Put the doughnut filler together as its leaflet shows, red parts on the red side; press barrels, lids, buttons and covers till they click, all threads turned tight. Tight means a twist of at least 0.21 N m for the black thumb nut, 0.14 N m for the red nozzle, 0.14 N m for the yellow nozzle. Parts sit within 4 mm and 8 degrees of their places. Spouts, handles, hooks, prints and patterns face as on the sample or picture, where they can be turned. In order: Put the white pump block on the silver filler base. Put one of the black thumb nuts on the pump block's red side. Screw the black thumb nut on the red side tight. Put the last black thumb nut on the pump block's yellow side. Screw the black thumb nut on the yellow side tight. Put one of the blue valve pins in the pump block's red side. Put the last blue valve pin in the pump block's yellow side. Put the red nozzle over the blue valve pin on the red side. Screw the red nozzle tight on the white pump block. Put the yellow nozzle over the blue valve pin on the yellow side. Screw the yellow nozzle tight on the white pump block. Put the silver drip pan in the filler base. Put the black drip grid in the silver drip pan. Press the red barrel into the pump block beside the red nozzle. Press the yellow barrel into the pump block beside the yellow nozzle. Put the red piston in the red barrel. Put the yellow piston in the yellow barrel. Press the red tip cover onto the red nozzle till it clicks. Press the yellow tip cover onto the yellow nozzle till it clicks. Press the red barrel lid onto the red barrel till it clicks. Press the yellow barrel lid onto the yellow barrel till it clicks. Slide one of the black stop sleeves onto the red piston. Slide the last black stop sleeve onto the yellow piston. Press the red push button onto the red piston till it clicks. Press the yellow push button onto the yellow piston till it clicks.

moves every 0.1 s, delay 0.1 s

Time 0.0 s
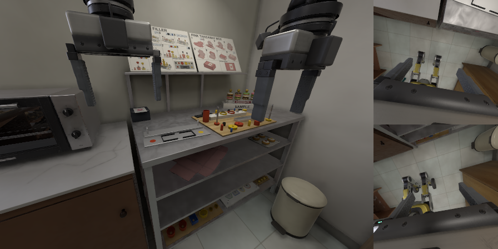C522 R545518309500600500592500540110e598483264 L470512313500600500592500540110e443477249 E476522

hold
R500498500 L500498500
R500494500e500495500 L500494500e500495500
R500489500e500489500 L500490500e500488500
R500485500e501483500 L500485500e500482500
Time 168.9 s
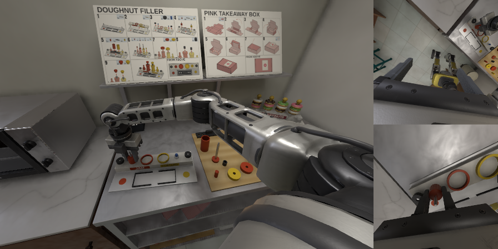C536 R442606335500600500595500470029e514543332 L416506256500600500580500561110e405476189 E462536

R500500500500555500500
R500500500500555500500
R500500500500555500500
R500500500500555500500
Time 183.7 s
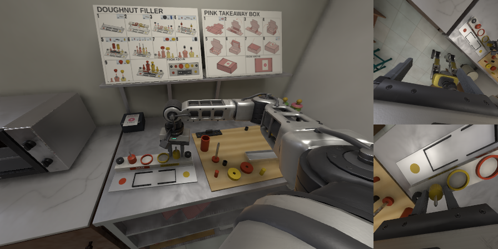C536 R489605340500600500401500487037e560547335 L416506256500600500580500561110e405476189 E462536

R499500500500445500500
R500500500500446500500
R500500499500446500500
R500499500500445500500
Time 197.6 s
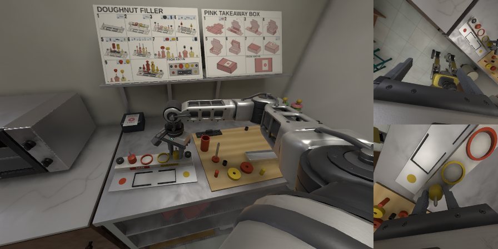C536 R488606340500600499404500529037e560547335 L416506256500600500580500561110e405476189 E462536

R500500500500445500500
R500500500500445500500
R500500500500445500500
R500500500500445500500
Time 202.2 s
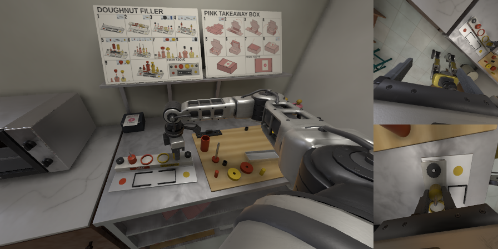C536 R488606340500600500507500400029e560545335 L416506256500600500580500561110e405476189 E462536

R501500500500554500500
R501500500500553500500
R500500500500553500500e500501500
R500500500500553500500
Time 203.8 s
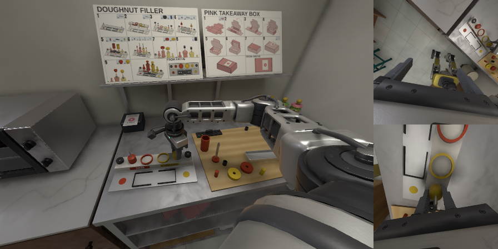C536 R489606340500600500447500585029e561549335 L416506256500600500580500561110e405476189 E462536

hold
hold
R500500500500503500510
R500500500500503500509
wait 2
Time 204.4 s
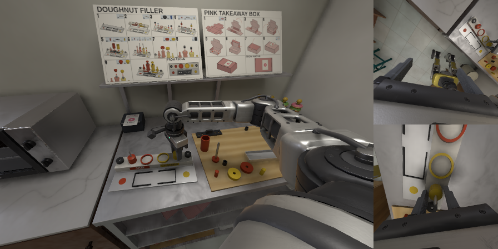C536 R489606340500600500448500586038e561549335 L416506256500600500580500561110e405476189 E462536

hold
hold
R500500500500481500500
R500500500500461500500
R500500500500452500500
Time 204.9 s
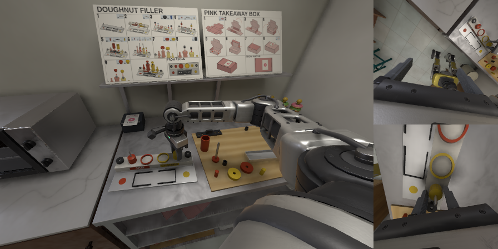C536 R489606340500600500433500574038e561548335 L416506256500600500580500561110e405476189 E462536

R500500500500449500500e500495501
R500500500500448500500
R500500500500449500500
R500500500500459500500
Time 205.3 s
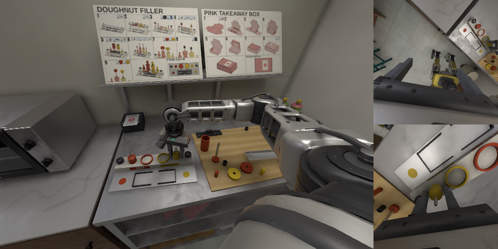C536 R489606340500600500400500507038e560547335 L416506256500600500580500561110e405476189 E462536

R500498500500472500500
R500489500500484500500
R501478500500491500500
R504468501500491500500
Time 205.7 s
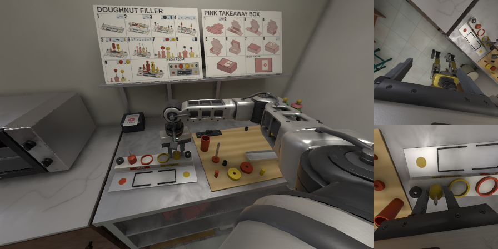C536 R489603340500600500405500470038e561545335 L416506256500600500580500561110e405476189 E462536

R508463501500487500500
R515464501500485500500
R522467501500485500500
R529473502500485500500
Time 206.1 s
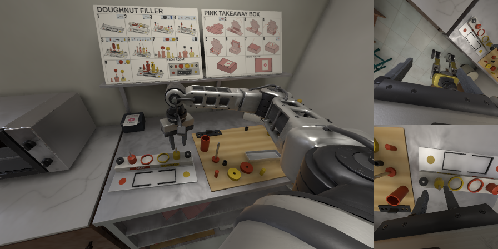C536 R494588341500600500413500452038e567539334 L416506256500600500580500561110e405476189 E462536

R535481502500485500500
R539489503500485500500
R541495503500485499505
R541500503500485499500
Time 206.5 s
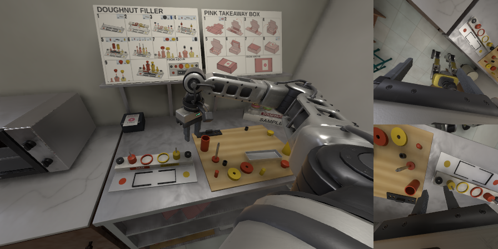C536 R509580342500600500426500433038e582536327 L416506256500600500580500561110e405476189 E462536

R541504503500485500507
R540508503499485500500
R541509503499485500504
R542511503500485500500
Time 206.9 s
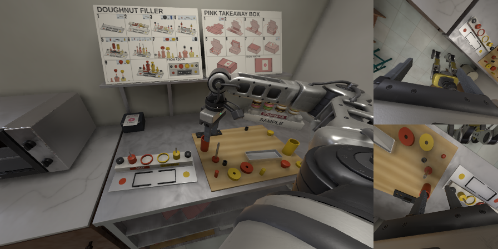C536 R527582343500600500443500418049e596533315 L416506256500600500580500561110e405476189 E462536

R544513503500485500500
R547516503500485499500e525493467
R550516504500485499505
R550516504500485500500
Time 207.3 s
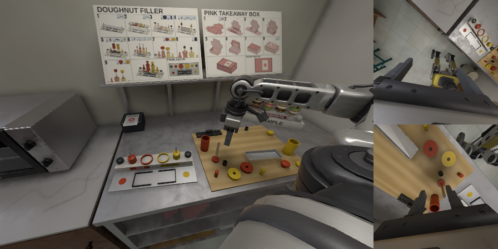C536 R547588344500600500463500407054e607529301 L416506256500600500580500561110e405476189 E462536

R551517504500484500503
R551518504500484500500
R550518504500485500503e509495476
R549519503500485500500e507499480
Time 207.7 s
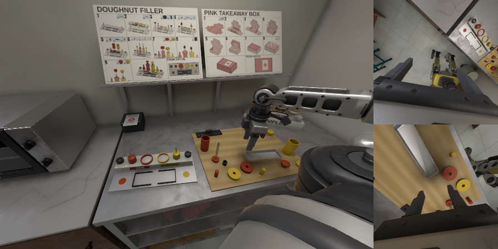C536 R570596346500600499485499401060e612525288 L416506256500600500580500561110e405476189 E462536

R547520503501485500503
R537522503501487499500
R525522502500491499500
R512516501500495500500
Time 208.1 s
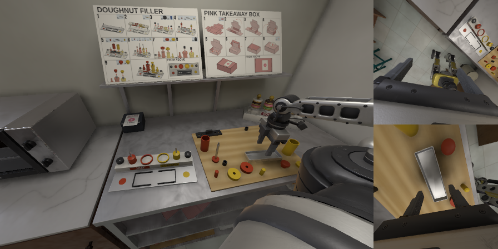C536 R588606347500600500505500400063e613525285 L416506256500600500580500561110e405476189 E462536

R503508500
hold
hold
hold
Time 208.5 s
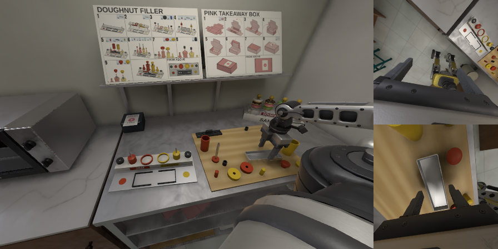C536 R590609347500600500508500400063e613525285 L416506256500600500580500561110e405476189 E462536

R500500500
R500501500
R500505500
R499509501
R499512501500499500500
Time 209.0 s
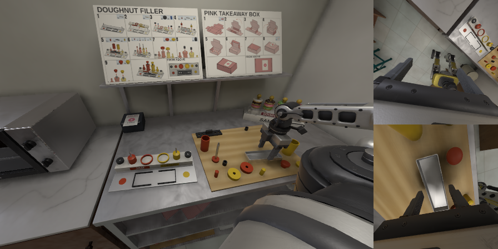C536 R590611347500600500508500400063e613526286 L416506256500600500580500561110e405476189 E462536

R500513501
R500511500
R500506500
R500503500
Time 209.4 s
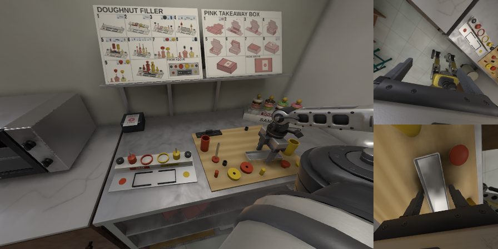C536 R589615347500600500509500400063e612526288 L416506256500600500580500561110e405476189 E462536

hold
hold
R500499500500500500460
R500499500500500500460
